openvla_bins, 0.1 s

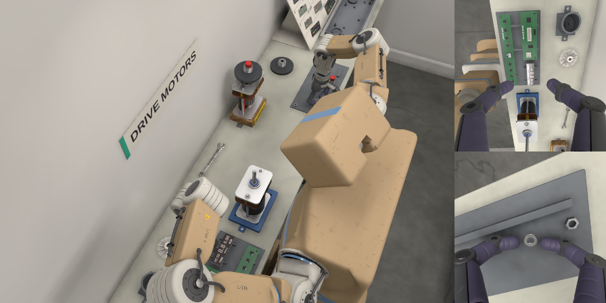R 376 -211 1794, 4 56 83, -75 57 -34, 24, tips 0 -21 130, 0 20 130. L -72 243 1132, 4 56 83, -90 -35 27, 46, tips 0 31 146, 0 -31 146. Base. Camera 1388, -4 -56 -83

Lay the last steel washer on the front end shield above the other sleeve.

128 128 128 128 128 128 49 128 130 128 128 126 128 128 128 128 128 128 128 93 128 128 128 128 128 128 128 128 128
